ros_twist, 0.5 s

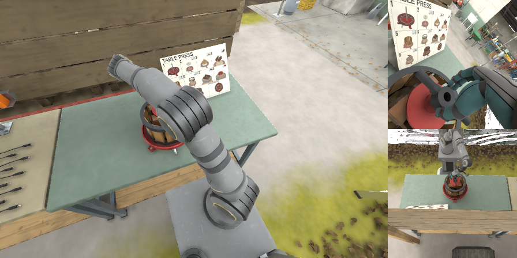R 515 97 274, 1 1 -100, 16 -99 -1, 47, tips 13 9 105, 20 68 105, 6 69 106. Base. Camera 8 135 748, 54 -20 -82, -34 -94 0

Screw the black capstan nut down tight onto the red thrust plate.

twist: {linear: {x: -0.001, y: 0.000, z: 0.029}, angular: {x: 0.00, y: 0.00, z: 0.00}}
gripper: {position: 0.047}
thumb: {thumb_x: 0.000, thumb_y: 0.000, thumb_z: 0.000}
index: {index_x: 0.000, index_y: 0.000, index_z: 0.000}
middle: {middle_x: 0.000, middle_y: 0.000, middle_z: -0.002}
cmd_vel: {linear: {x: 0.000, y: 0.000}, angular: {z: 0.000}}
